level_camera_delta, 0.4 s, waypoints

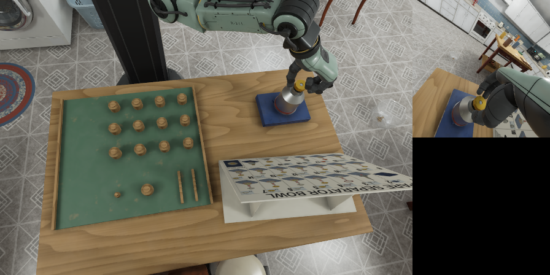R 317 542 378, -1 100 -1, 99 1 -13, 42, tips 19 26 148, 31 87 150, 8 87 150, -13 49 80. Base. Camera 707, 6 94 35, 100 -6 0

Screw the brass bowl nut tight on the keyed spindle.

R501500499501433499499t500499500m500500500r500500500 B501500500
